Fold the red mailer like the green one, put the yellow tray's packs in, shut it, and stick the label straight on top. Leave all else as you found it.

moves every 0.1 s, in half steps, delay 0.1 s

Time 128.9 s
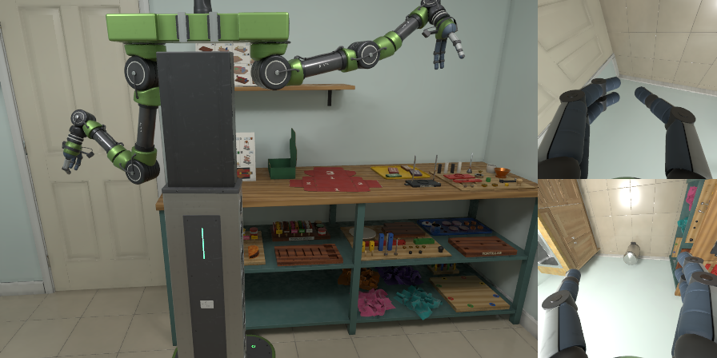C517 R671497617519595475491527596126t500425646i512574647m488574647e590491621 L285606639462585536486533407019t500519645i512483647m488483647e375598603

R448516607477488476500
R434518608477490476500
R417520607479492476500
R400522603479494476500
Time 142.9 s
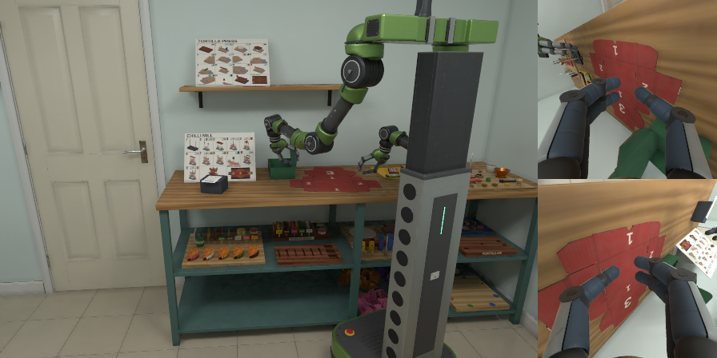C517 R628634723430569517429430493019t500481645i512518646m488518646e697598639 L536621730571570507430570517019t500519645i512483647m488482647e556582652

B500471509
B500477508
B500482506
B500487504
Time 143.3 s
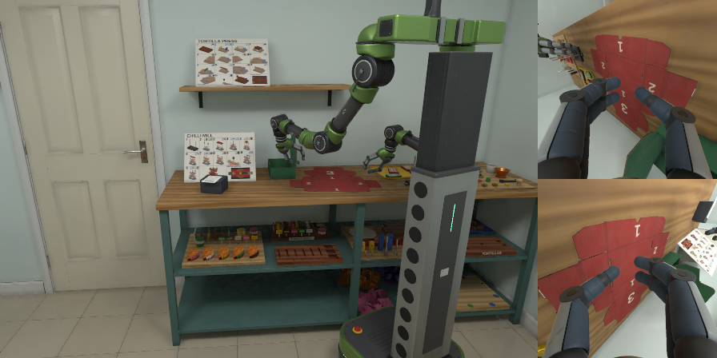C517 R635634727430569515429430491019t500481645i512518646m488518646e707598645 L543622732571570509430570515019t500519645i512483647m488482647e566582655

B500493502
hold
hold
R506542492 L502544495
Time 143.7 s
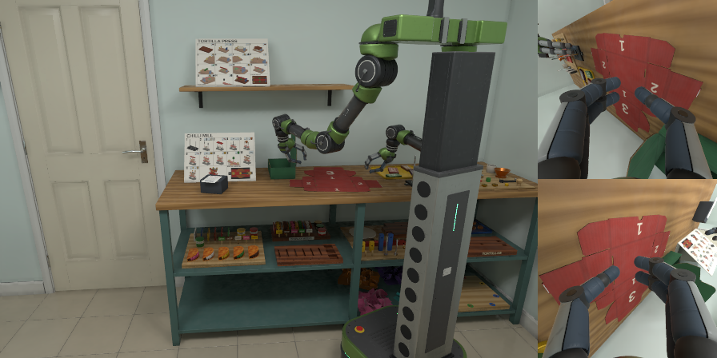C517 R637634728430569515429430491019t500481645i512518646m488518646e710598647 L545622732571570509430570515019t500519645i512483647m488482647e569582656

R516584490500502500500 L509588495
R525620487500504500500 L516628497500502500500
R528624488 L518640498
R520602491 L518642496501502502500
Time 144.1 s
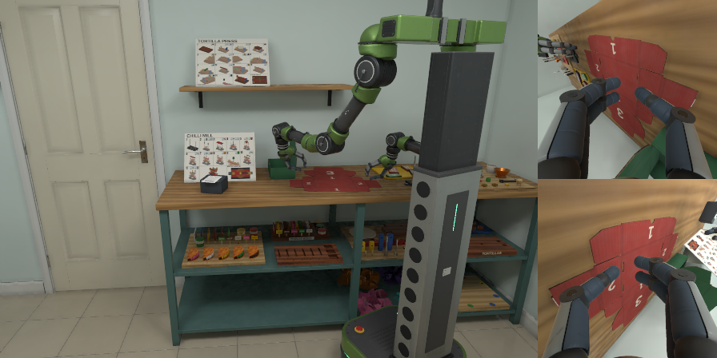C517 R638646727430570515429430491019t500481645i512518646m488518646e711598645 L545634732572569509430570515019t500519645i512482647m488482647e570583655

R511574494 L515634495
R503542497 L511608494
L509576495
L506542498
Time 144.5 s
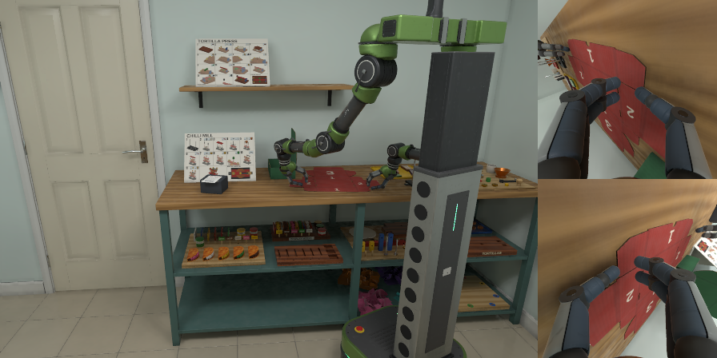C517 R640658726430569516429430492019t500482645i512518646m488518646e712597643 L548655731572569508431570516019t500519645i512482647m488482647e570582656

hold
hold
Rt500497501
Lt500502501
Rt500496501 Lt500503502
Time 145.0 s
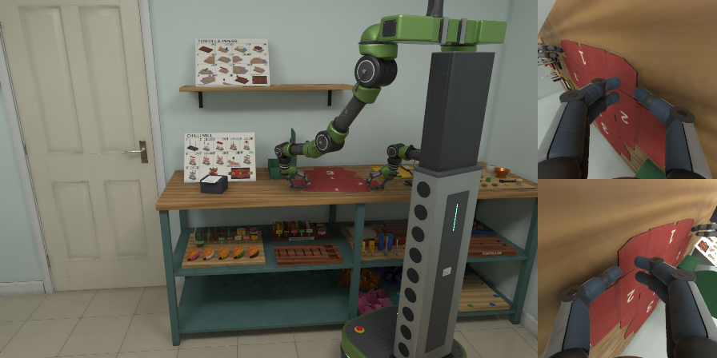C517 R640658726430570516429430492017t500483645i512518646m488518646e712597643 L548658731571570509430569516017t500517645i512482647m488482647e569582657

Rt500496502
R499500496t500495502 L506498498t500504502
R497500497 L508498497t500505501
R489500498t500494502 L514498497t500505501
R485500499 L518500496t500505501
R481500500 L520500497t500505501
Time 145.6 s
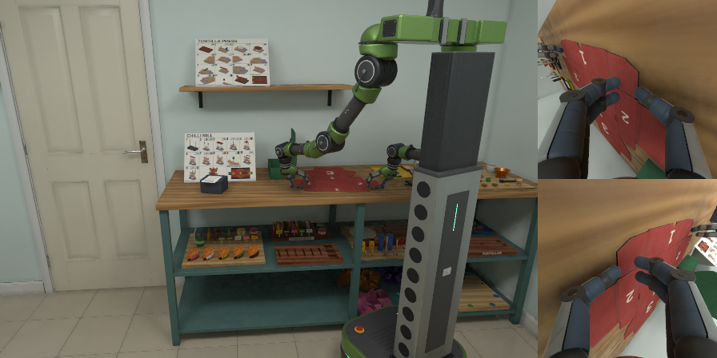C517 R639658726430570516429430492018t500482645i512518646m488518646e712598643 L549658731571570509430569516019t500518645i512482647m488482647e570582657

R483502500 L520500497
Rt500494501
R489502500
R491492499 L512492498
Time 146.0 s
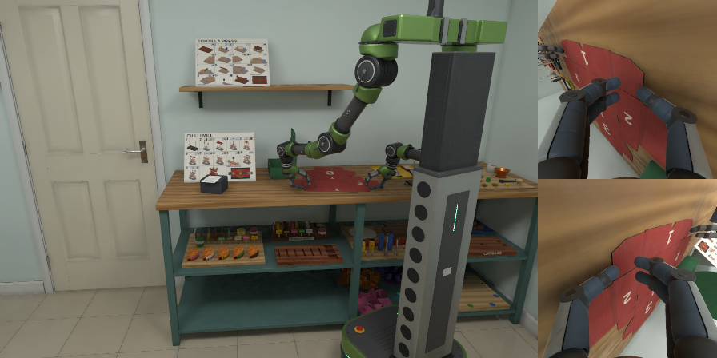C517 R638657726430570516428431492021t500480645i512518646m488518646e712598645 L550657731570570509429569516022t500522646i512482647m488482647e571583656

R489478500t500497502 L514478497t500500501
R485462499 L518462496
R481446500t500501501 L522448497t500496500
R470434500t500505499 L534436494t500494499
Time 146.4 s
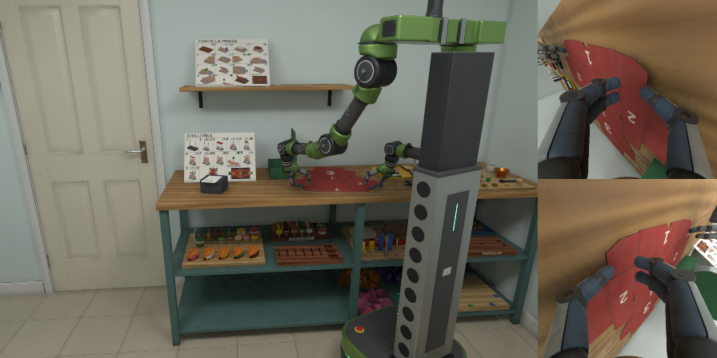C517 R636655726431570516428431492028t500472648i512518646m488518646e712598645 L551654732570571509429569516027t500527647i512482647m488482647e572584654

R456430501t500509498 L550434493t500491498
R433436502t500512497 L571440492t500489498
R415448504t500515497 L590454490t500489497
R400472505t500512497 L600476490t500493498
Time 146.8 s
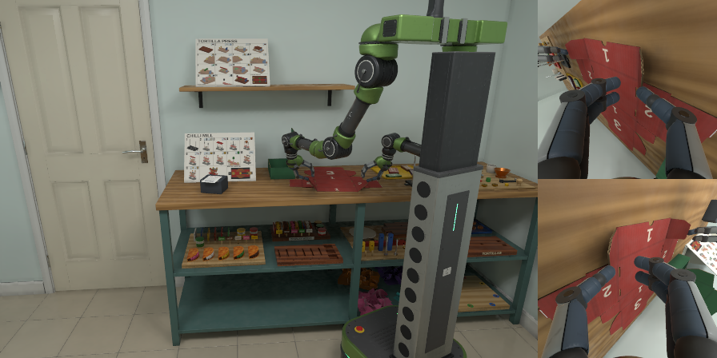C517 R631644727431570517428431492022t500478646i512518646m488518646e711598648 L558644731570571509428568516019t500519645i512482647m488482647e577587651

R396496505 L605498491
R398522504t500501500 L600524490t500500501
R408544503t500499501 L594546490t500502501
R427566502t500498501 L578568492t500503501
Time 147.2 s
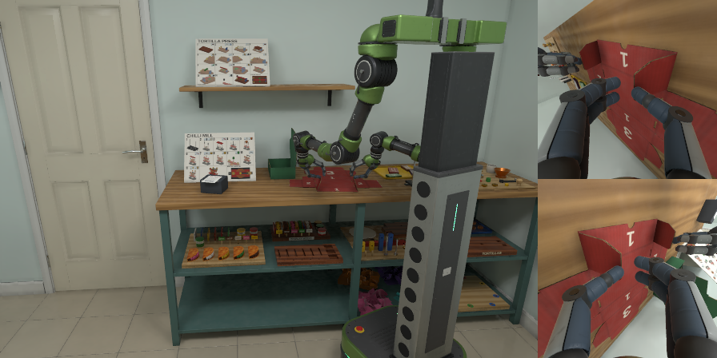C517 R615644728430570516429431492014t500486644i512518646m488518646e705600657 L573644730571570508429569516015t500514644i512482647m488482647e584592646

R447578500t500497501 L559578494t500504501
R468566500t500496501 L537566496t500504501
R487538498t500495501 L516538497t500504501
R508492499t500495501 L493492498
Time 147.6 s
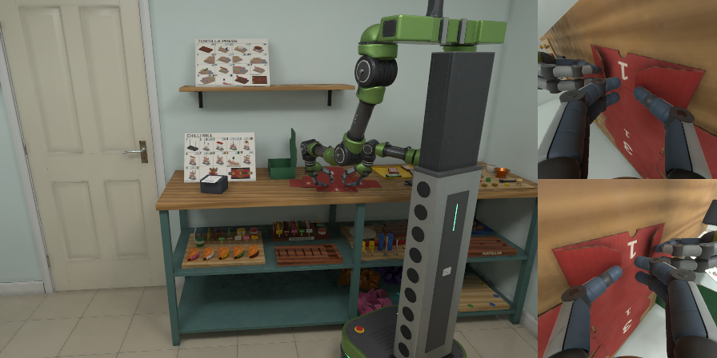C517 R606655728430570516429430492016t500484645i512518646m488518646e699600662 L582655729571570508430570516018t500518645i512482647m488482647e588593643

R527456497t500496501 L477456500t500504501
R541436496 L462434501
R549428495t500498501 L454428501
R553428494t500498501 L449426501
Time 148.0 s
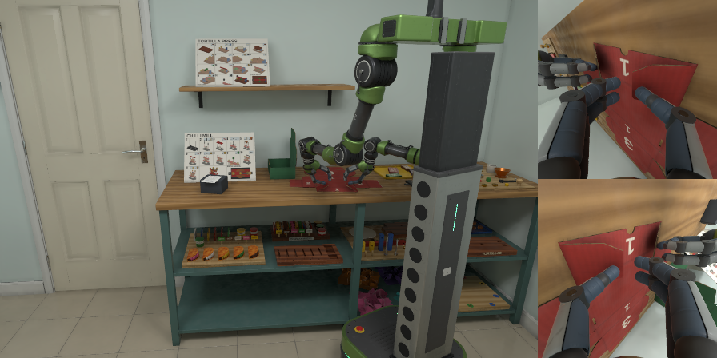C517 R610649728430570516429430492020t500480646i512518646m488518646e701600661 L578649730571570509430569516021t500520646i512482647m488482647e588593643

R551428495501500497500t500497500i500503500m500503500 L449428501501502502500t500502500i500497500m500497500
R543448496506504487500 L458446502502498512500
R531472498510508475500t500499499i500503500m500503500 L471470502506496523500i500497500m500497500
R520492497513510466500 L481492500507494533500
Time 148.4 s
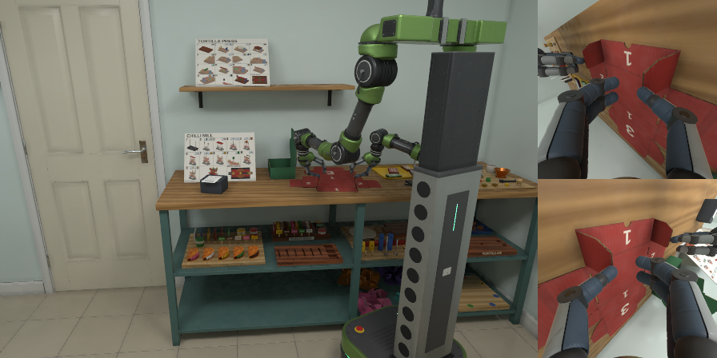C517 R617639728432571518427433491025t500478646i512520646m488520646e704600657 L571639730569572509428567516025t500522646i512480647m488480647e584592646

R516502497516510461500 L487502500509492537500
R514504497517512458500 L488504502508492540500
R514506497517512458500 L490506501508490542500
R515506499517512458500 L490506501508490542500
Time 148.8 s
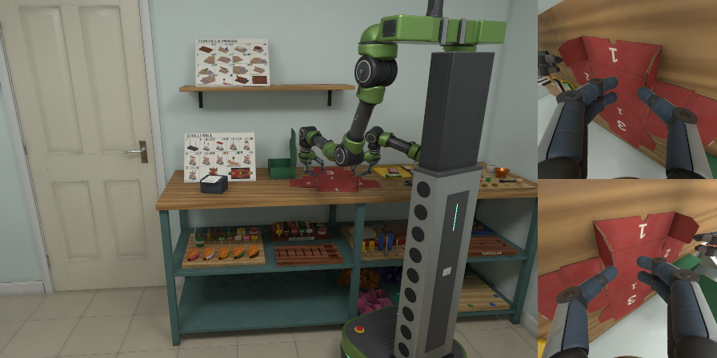C517 R620640728450582527414450491026t500478645i512521647m488521647e702600660 L568640731553583515416551515026t500522646i512479647m488479647e588594642

R513506500516512461500 L490506501509492539500
R510504499511508471500 L492504501508494529500
hold
hold
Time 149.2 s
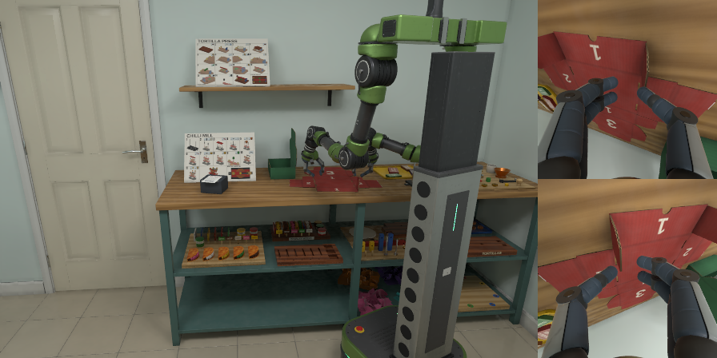C517 R623641728468588536405468493026t500478645i512521647m488521647e698600663 L566641731535591521407533513026t500522646i512479647m488479647e592596638

hold
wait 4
L504498499
hold
hold
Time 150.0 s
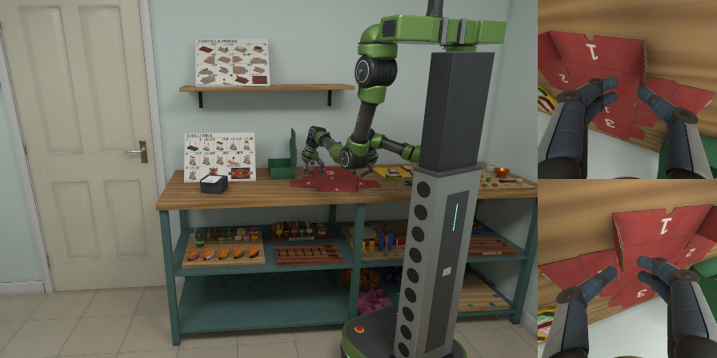C517 R623641728470588537405470493026t500478645i512521647m488521647e697600663 L565641731534592521406532513026t500522646i512479647m488479647e593596637

hold
hold
R504508501489500504500 L489518500
R507520502479500505500 L479536501
R508538504475500502500 L479550501
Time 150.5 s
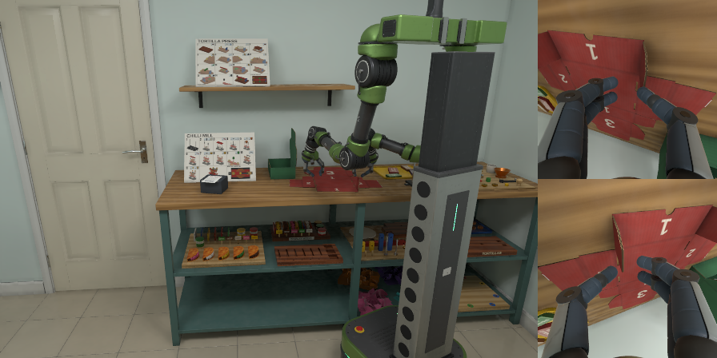C517 R623642728469589535405469494026t500478645i512521647m488521647e697600663 L565642732534592522406531513025t500521645i512479647m488479647e593596637

R503550503479500501500 L489556500
R503542503 L496540501
hold
R504508499497500499500
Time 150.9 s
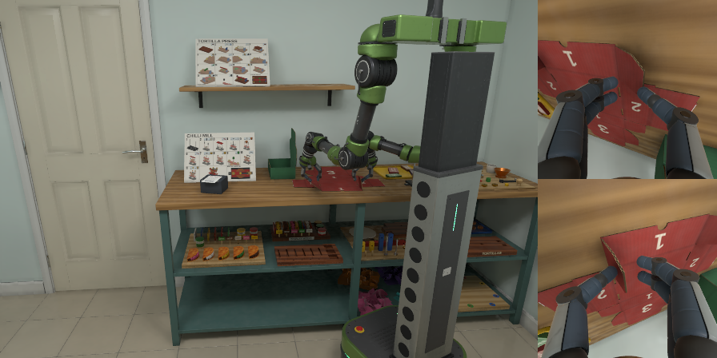C517 R623649728468591525405468497026t500478645i512521647m488521647e695600665 L562649732534592521406532513026t500522646i512479647m488479647e592596637

R503502497t500503500i500496500m500496500 Lt500496500i500505500m500505500
Rt500504500i500495500m500495500 Lt500495500i500506500m500506500
Rt500504500 Lt500495500
Rt500504500i500495500m500495500 Lt500495500i500506500m500506500
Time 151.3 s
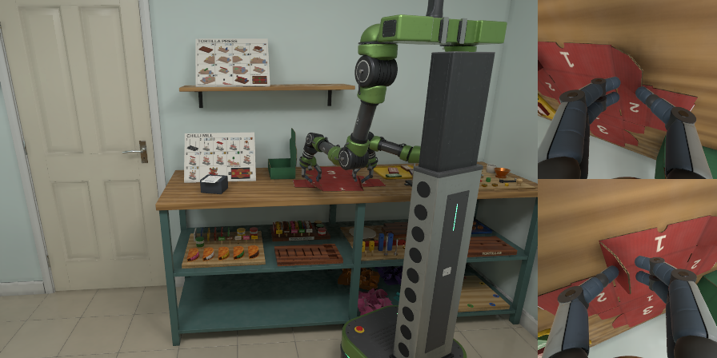C517 R624649728469592524405468498020t500480645i512518647m488518647e695600665 L563649732534592521406532513019t500519646i512483647m488483647e592596637

Rt500505500i500495500m500495500 Lt500495500i500506500m500506500
Ri500495500m500495500 Lt500499500i500506500m500506500
R501498497t500505500i500495500m500495500 Lt500501500i500506500m500506500
Rt500502500i500495500m500495500 Li500506500m500506500
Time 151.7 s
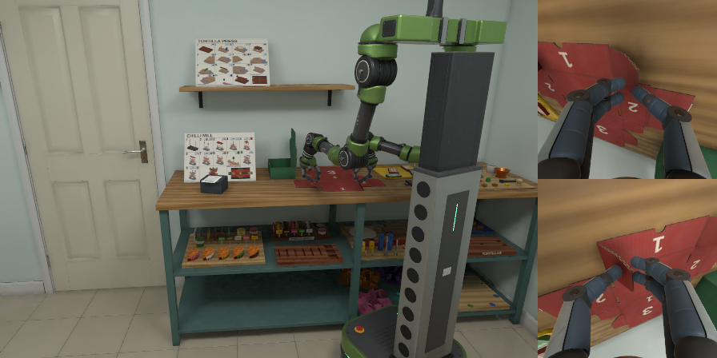C517 R624649728469592524405468498011t500484645i512512647m488513647e695600665 L563650732534592521406532513009t500516646i512489647m488489647e592596637

Rt500499500i500495500m500499500 Lt500499499i500501499m500501499
Rt500499500i500495500 Lt500494498i500503498m500503498
Rt500502499i500500499m500498499 Lt500489497i500506497m500506497
Rt500507498i500497498m500494498 Lt500493499i500503499m500503499
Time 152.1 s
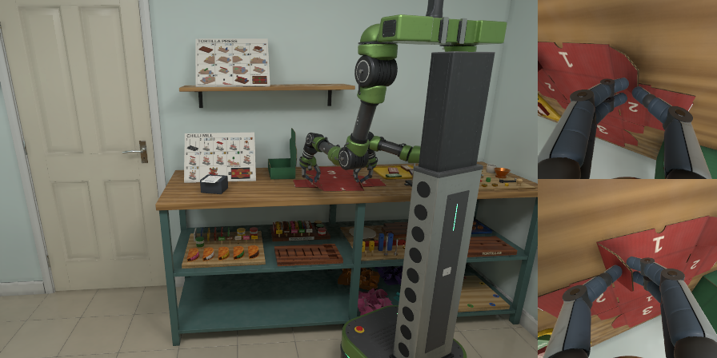C517 R624649728469592524405468498008t500484646i512507647m488511647e695600665 L563650732534592521406532513003t500514645i512494646m488494646e592596637

Rt500512496i500494497m500491497 Lt500497499
Rt500514494i500492496m500488495
R501498497t500514494 L505500496
R509498495501496502500m500490496 L513500483500496500500
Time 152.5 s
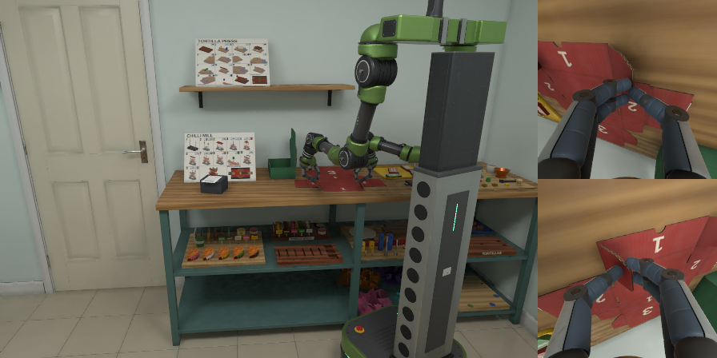C517 R624649728469592524405469498005t500486645i512506645m488509647e695600665 L562649732534592521406531513000t500510644i512496645m488496645e592596637

R518498492501490502500i500494498 L522500467500490500500
R532498489501482502500 L535502448500482500500
R542500485501478502500 L545500434500478500500t500498500
R549498483501474502500 L554502424499474498500t500497499i500501499m500501499
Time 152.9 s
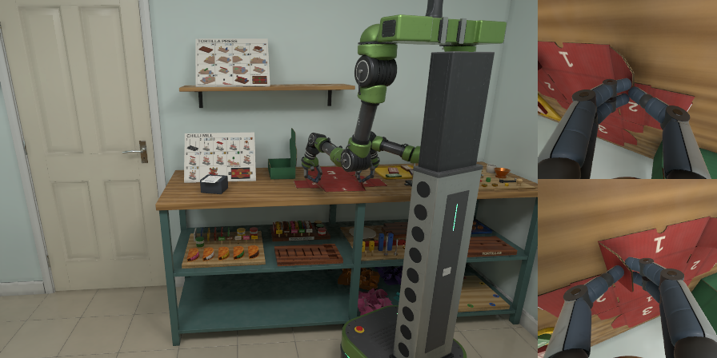C517 R627649727468592523405469492003t500487645i512505645m488509646e697600663 L565649727532592523405531508000t500510643i512496645m488496645e594597633

R553500482501472502500 L560502418499472498500t500496499i500502499m500502499
R553500482500470500500 L565502414499470498500t500496499i500503499m500503499
R554500483500468500500 L569502412497468499500t500496498
R552500484500468500500 L570502414497468499500t500495498i500503499m500503499
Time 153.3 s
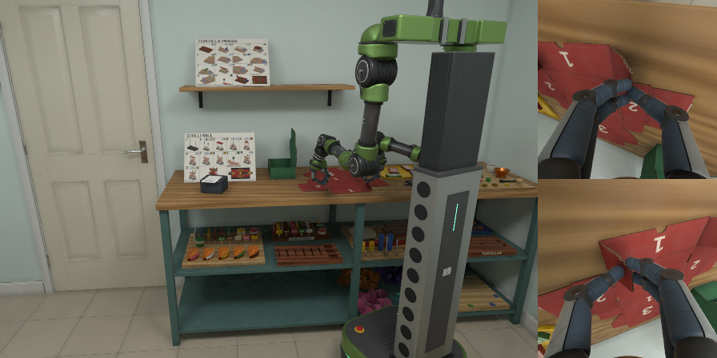C517 R635649725465592518408469478003t500487644i512505646m488509646e705600658 L574649715528592528405531494000t500509643i512497645m488498644e599599620

R550500485501468502500 L570502416499468498500t500494498i500504499
R546500486501470502500 L568502421500470500500i500504498m500503499
R542500485501472502500 L563502427500472500500t500493497i500505497m500504498
R534498488501474502500t500511496i500493497 L556502436500476500500
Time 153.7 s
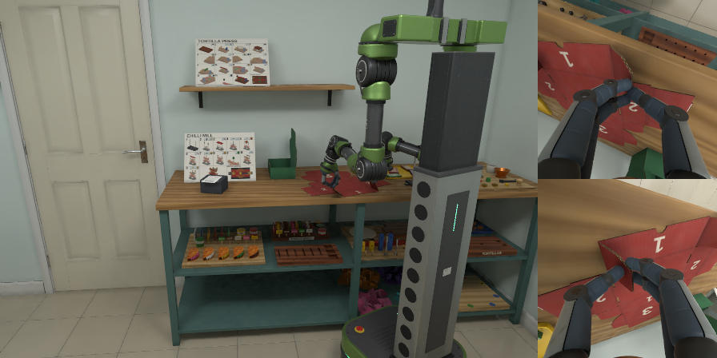C517 R642649722462592511413469463003t500487644i512505646m488509647e711599652 L584649703523592532408531478000t500509643i512497645m488499644e603600606

R528498490501478502500t500508497i500495497m500492497 L549504447499480498500i500505498
R519500493t500503499i500498499m500497499 L534504463499486498500t500497499i500500499m500498500
Rt500499500i500501500m500501500 Lt500506501i500491501m500489502
Rt500498500i500502500m500502500 L509502490t500511503i500485502m500483503
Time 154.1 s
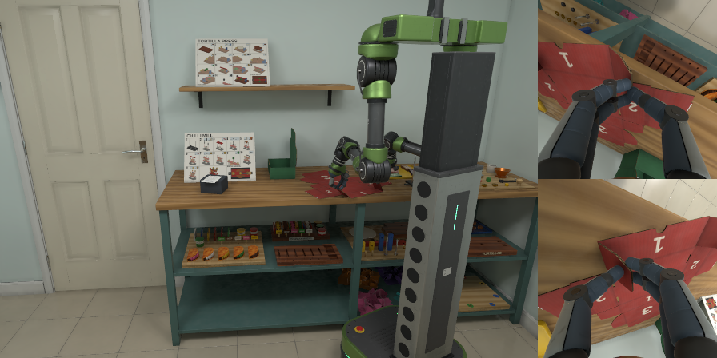C517 R647649721461592507417469453004t500486645i512506646m488509647e714598648 L591649696520592534411531468000t500508643i512496644m488498644e603599597

Rt500497500i500504500m500504500 Lt500513503i500485502m500484502
R501498497500500500500t500496500i500505500m500504500 Lt500510502i500491501m500490501
R501498497t500492501i500511501m500508500
Lt500501500
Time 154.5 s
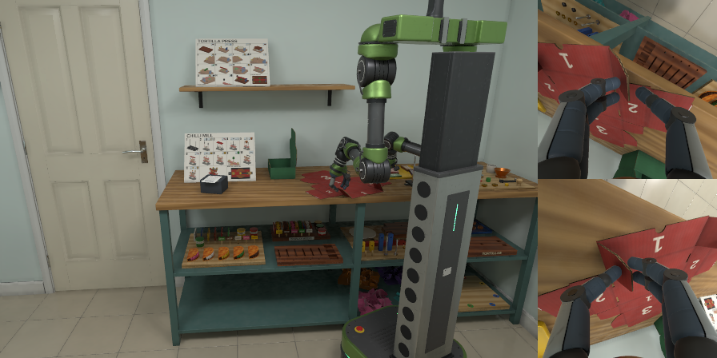C517 R647649721461592507418468453012t500483645i512510646m488513647e714598647 L591650695520592534411532467022t500521646i512482646m488482646e603599596

Lt500499500
Lt500498500
R500494500 L500492500
R498458505i500501500 L498456505
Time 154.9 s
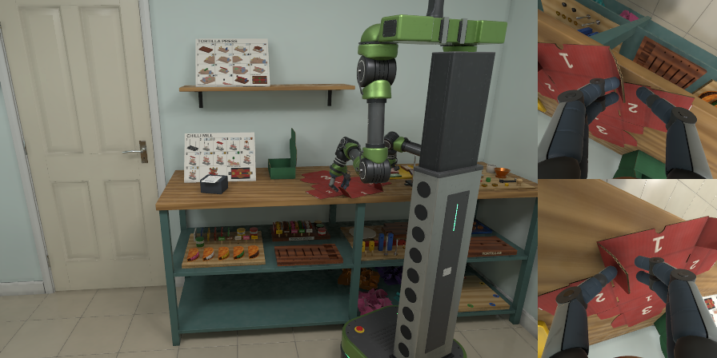C517 R647649721461592507418468453024t500477645i512518647m488519647e714598647 L591650695520592534411532467022t500521646i512481646m488481646e603599596

R495422517499498503500t500504500i500499500m500499500 L492420513502500499500t500499499
R486416550498498507500t500503499i500497499m500497499 L473416543504502494500t500499500i500501500m500501500
R475436585498496511500t500503500i500499500m500499500 L454436573507502491500
R466464616496496514500t500503499i500498499m500497499 L436464601509504488500
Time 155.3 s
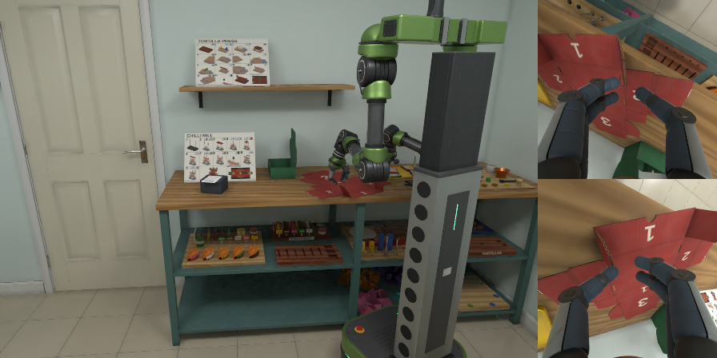C517 R646639725459591507418467453020t500480645i512517646m488518647e712598649 L589640698521591535411533468021t500519645i512482646m488482646e603599599

R461482632497496516500t500501500i500501500m500501500 L428480616510504486500
R462490638495496517500 L424488622510506486500
R462492638495496517500 L422492623510504486500
R462492638498494518500 L423492620512504487500
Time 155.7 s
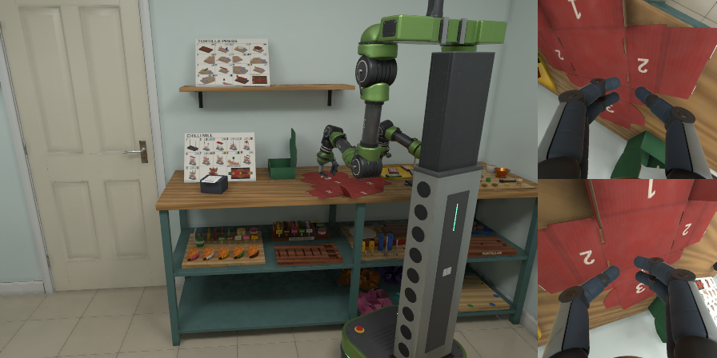C517 R639636745451587503423459452019t500481645i512517646m488518646e700600662 L579636716529587539413541472020t500519646i512482646m488482646e601600616

R461492637498494518500 L423492618512504487500
R461492637498496518500 L425492617512504487500
R461492637498496518500 L423492620512504487500
R461494637498496518500 L423492620512504485500
